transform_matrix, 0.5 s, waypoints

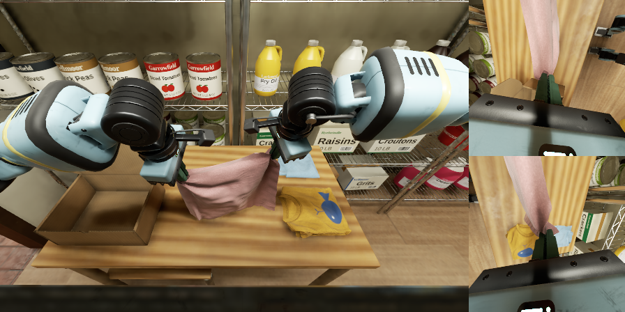R 455 -107 1111, 37 7 -93, 88 29 37, 2. L 384 125 1108, 28 -6 -96, -95 11 -28, 2. Base. Head 0 44. Camera 106 0 1439, 72 0 -69, 0 -100 0
right matrix: -0.293 0.883 0.367 0.455 0.955 0.290 0.065 -0.107 -0.049 0.369 -0.928 1.111; gripper: 0.002
left matrix: -0.117 -0.954 0.275 0.384 -0.993 0.106 -0.056 0.125 0.025 -0.280 -0.960 1.108; gripper: 0.002
base: 0.000 0.000 0.000
head: 0.001 0.768

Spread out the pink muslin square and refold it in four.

right matrix: -0.085 0.934 0.347 0.406 0.995 0.062 0.077 -0.119 0.050 0.351 -0.935 1.156; gripper: 0.005
left matrix: -0.053 -0.944 0.325 0.389 -0.997 0.033 -0.069 0.131 0.055 -0.328 -0.943 1.154; gripper: 0.005
head: 0.001 0.767
